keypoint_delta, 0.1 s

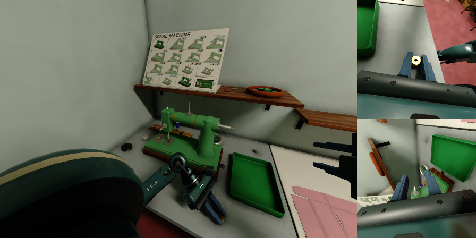R 334 203 205, 16 50 85, -8 86 -50, 37. L 130 446 192, 63 57 -53, -65 0 -76, 19. Base. Head 44 27. Camera 1267, 0 46 89, 100 0 0

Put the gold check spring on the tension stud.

R500500500 L481474511509506516498501502 B500500500 E500500
